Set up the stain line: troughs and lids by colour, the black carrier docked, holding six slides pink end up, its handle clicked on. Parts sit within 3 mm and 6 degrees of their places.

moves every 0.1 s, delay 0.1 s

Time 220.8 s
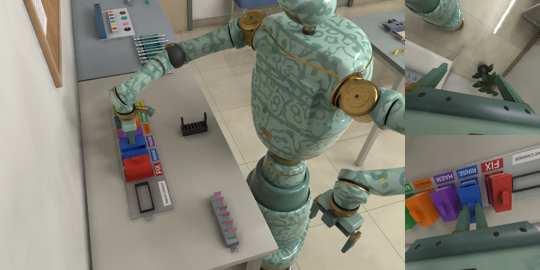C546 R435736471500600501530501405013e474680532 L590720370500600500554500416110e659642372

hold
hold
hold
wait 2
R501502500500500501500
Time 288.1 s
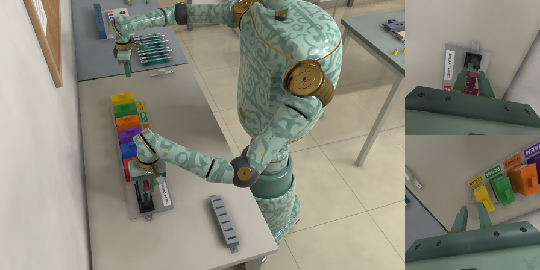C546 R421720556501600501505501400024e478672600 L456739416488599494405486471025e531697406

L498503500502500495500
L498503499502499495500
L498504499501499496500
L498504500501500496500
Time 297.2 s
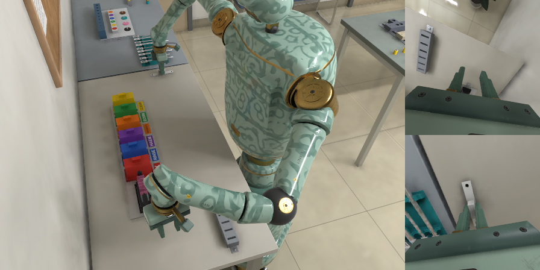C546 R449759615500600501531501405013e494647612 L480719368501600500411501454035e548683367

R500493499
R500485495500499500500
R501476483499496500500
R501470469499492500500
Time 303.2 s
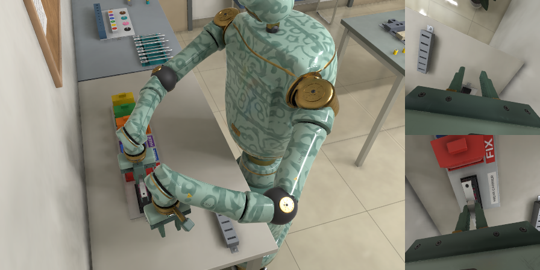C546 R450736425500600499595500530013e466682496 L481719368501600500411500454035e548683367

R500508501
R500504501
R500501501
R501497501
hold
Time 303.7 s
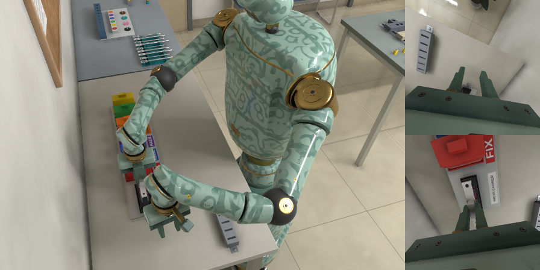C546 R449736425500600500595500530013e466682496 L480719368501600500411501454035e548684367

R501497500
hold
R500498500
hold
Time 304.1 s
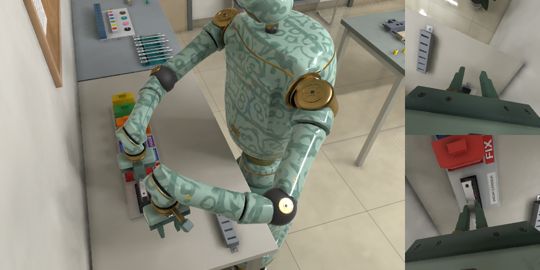C546 R450736425500600500595500530013e466681496 L480719368501600500411501454035e548683367

hold
hold
R501502500
R500504500
hold
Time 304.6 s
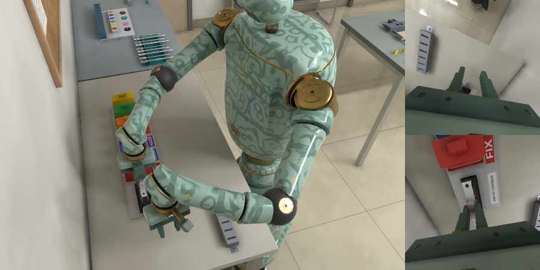C546 R450736425500600500595500530013e466681496 L480719368501600500411501454035e548683367

R500502501
hold
hold
R500500500500500500500
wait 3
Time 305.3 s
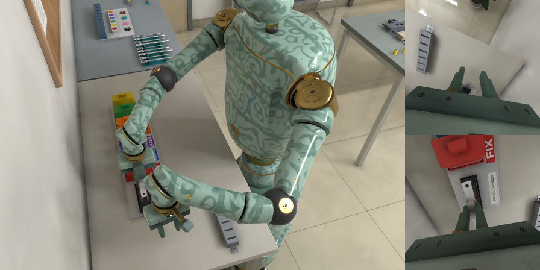C546 R449736425500600500595500530013e466682496 L480719368501600500411501454035e548683367

R500500500500500500513
hold
hold
hold
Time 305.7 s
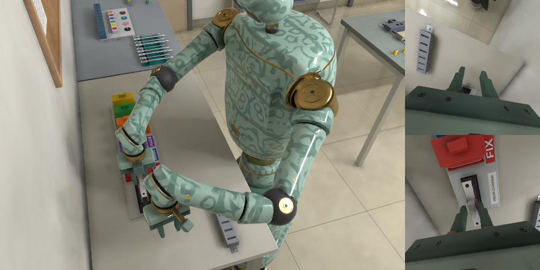C546 R449737425500600500595500530026e466682496 L480719368501600500411501454035e548683367

R501499501
R501496501
R501492501
R505481502
R512469504
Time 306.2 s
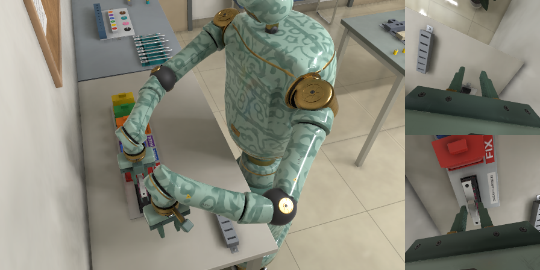C546 R450735425500600500595500530026e466681496 L480719368501600500411501454035e548683367

R523462506
R533460509
R537463511
R536468511
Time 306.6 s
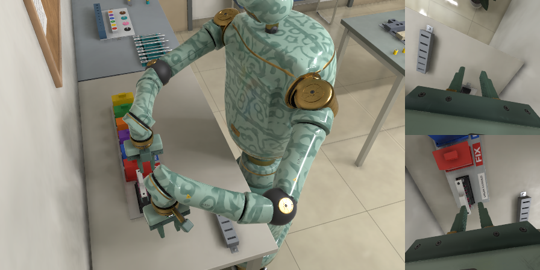C546 R458721428500600499595501530026e461676500 L480719368501600500411501454035e548683367

R529480510
R520492507
R511500504
hold
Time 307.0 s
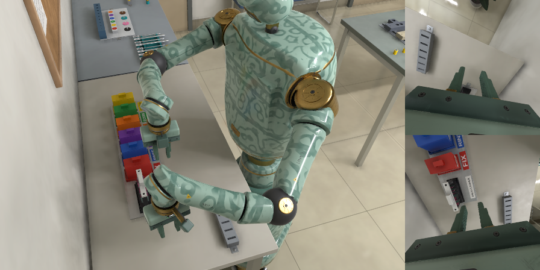C546 R470712431499600499595501530026e458670502 L480719368501600500411501454035e548683367

hold
hold
hold
hold
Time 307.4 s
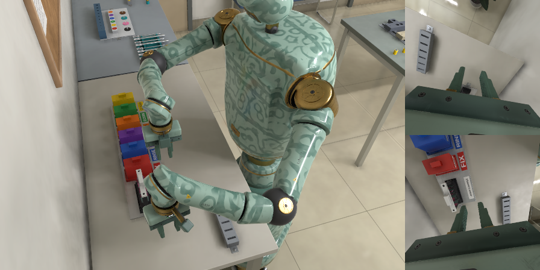C546 R471712432500600500595500530026e458670502 L480719368501600500411501454035e548683367

hold
hold
hold
hold
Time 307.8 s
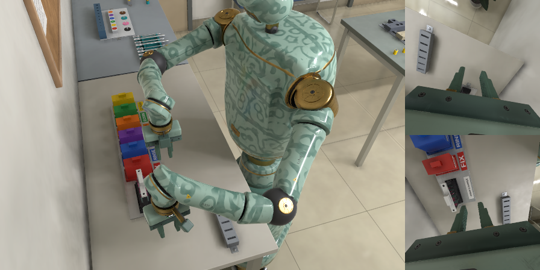C546 R471712432500600500595500530026e458670502 L480719368501600500411501454035e548683367

done
